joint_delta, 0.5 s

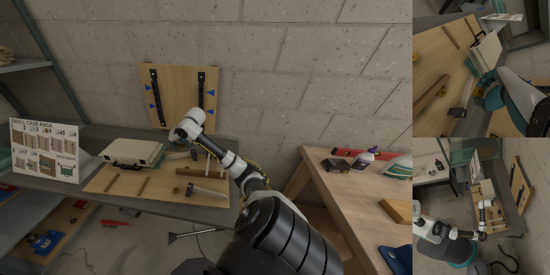R joints 21 48 113 48 -87 -26, 495 -421 174, 15 -36 -92, 82 57 -9, 21, tips 15 29 124, 23 66 126, 5 63 125, -10 41 58, -21 41 52. Torso joints 366. Base. Head -51 36. Camera 59 -74 632, 49 -63 -60, -78 -63 2

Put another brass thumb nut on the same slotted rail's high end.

R615521457372484238485t505537482i497477491m500483492r500501499l500500500 B500500500 E500500
